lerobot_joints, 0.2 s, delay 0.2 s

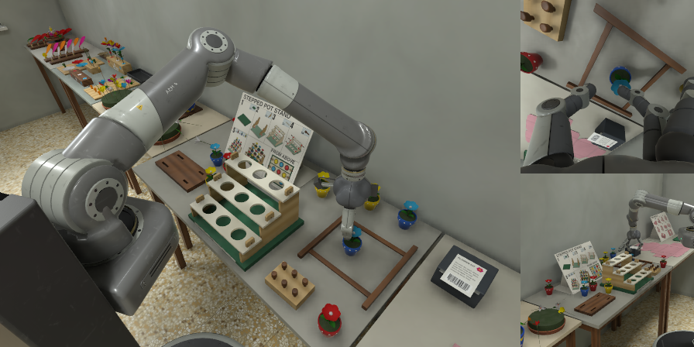R joints 7 73 -57 93 48 64 -100, 445 -436 151, -10 -7 -99, 99 -4 -9, 37, tips 0 -32 176, 30 124 157, 0 29 178, -30 125 157. Torso joints 927. Base. Camera -200 -419 856, 72 28 -63, 31 -95 -6
{"j1.pos": 6.8, "j2.pos": 73.2, "j3.pos": -57.3, "j4.pos": 92.7, "j5.pos": 47.7, "j6.pos": 63.7, "j7.pos": -100.4, "grip.pos": 24, "thumb_x.pos": 0.0, "thumb_y.pos": -31.9, "thumb_z.pos": 175.9, "index_x.pos": 30.3, "index_y.pos": 124.3, "index_z.pos": 157.1, "middle_x.pos": 0.0, "middle_y.pos": 28.6, "middle_z.pos": 178.0, "ring_x.pos": -30.3, "ring_y.pos": 125.0, "ring_z.pos": 156.7, "t1.pos": 926.6, "forward.pos": 0.0, "left.pos": 0.0, "turn_left.pos": 0.0}

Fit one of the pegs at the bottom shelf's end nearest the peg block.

{"j1.pos": -8.0, "j2.pos": 81.2, "j3.pos": -66.6, "j4.pos": 102.3, "j5.pos": 46.6, "j6.pos": 64.0, "j7.pos": -74.6, "grip.pos": 20, "thumb_x.pos": 0.0, "thumb_y.pos": -29.1, "thumb_z.pos": 174.8, "index_x.pos": 30.3, "index_y.pos": 124.7, "index_z.pos": 157.0, "middle_x.pos": 0.0, "middle_y.pos": 24.6, "middle_z.pos": 176.9, "ring_x.pos": -30.3, "ring_y.pos": 124.0, "ring_z.pos": 156.7, "t1.pos": 927.9, "forward.pos": 0.0, "left.pos": 0.0, "turn_left.pos": 0.0}
